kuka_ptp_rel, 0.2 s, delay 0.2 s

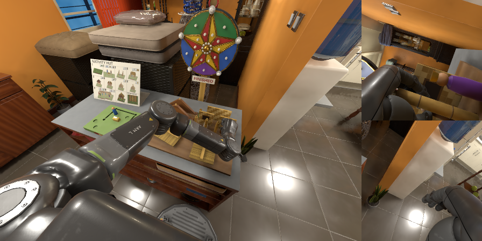R joints 7 117 24 108 -75 77 -143, 382 -398 460, 0 0 -100, 98 -17 0, 96, tips 15 -12 123, 21 106 124, 4 106 125, -13 107 122, -28 104 102. L joints 76 -1 -114 79 0 -84 80, 573 -49 83, 64 39 -66, -77 40 -50, 10, tips 15 -34 124, 23 -61 125, 6 -58 125, -10 -40 63, -21 -39 57. Torso joints 336. Base. Head 20 46. Camera 74 24 608, 64 24 -73, 34 -94 -1

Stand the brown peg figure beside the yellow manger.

L: PTP_REL {A1 2.02, A2 0.82, A3 1.61, A4 2.52, A5 1.50, A6 -1.07, A7 -1.79}
L: GRIP(0.0)
L: SET_ring({ring_x 0.1, ring_y 0.1, ring_z -1.7})
L: SET_little({little_x -0.8, little_y 0.0, little_z -1.0})
